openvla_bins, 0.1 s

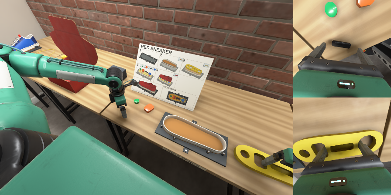R 538 291 476, 0 68 73, 88 35 -33, 100. L -136 58 662, 1 68 74, 36 68 -64, 107. Base. Camera 569, 0 -68 -73

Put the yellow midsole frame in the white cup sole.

123 116 120 128 128 128 221 128 128 128 128 128 128 248 128 128 128
